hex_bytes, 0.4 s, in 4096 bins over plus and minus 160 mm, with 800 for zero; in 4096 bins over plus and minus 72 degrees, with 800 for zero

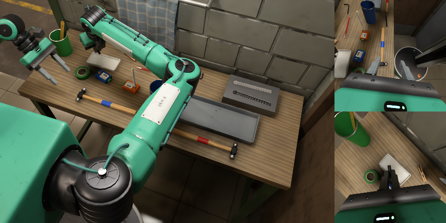R -279 813 814, -19 93 30, 83 -1 55, 7. L -371 755 627, 59 74 -32, -47 -1 -88, 56. Base. Camera 911, 1 85 53, 100 -1 0

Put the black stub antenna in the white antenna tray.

8018109CC8037F87F3FFF8047FF8038008008007DE800800800
